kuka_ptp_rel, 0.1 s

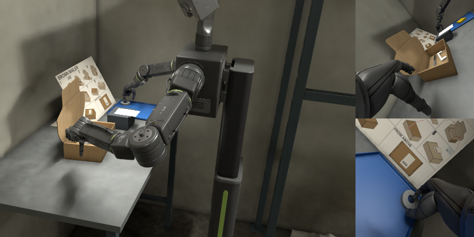R joints 35 64 -47 53 101 -38 -37, 526 -563 896, 0 0 -100, 99 10 0, 16, tips 13 19 105, 13 59 105, 5 37 63, -8 34 56, -18 33 50. L joints 14 70 -31 113 100 -33 -41, 465 235 1003, 21 -28 -94, -57 75 -35, 81, tips 12 11 103, 20 -89 104, 6 -89 105, -9 -34 56, -18 -33 51. Torso joints 830. Base. Camera -125 1455 1699, 16 -91 -39, -98 -20 7

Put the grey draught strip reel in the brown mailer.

R: PTP_REL {A1 -0.10, A2 -0.66, A3 0.26, A4 -0.98, A5 0.28, A6 0.09, A7 -0.95}
R: GRIP(15.7)
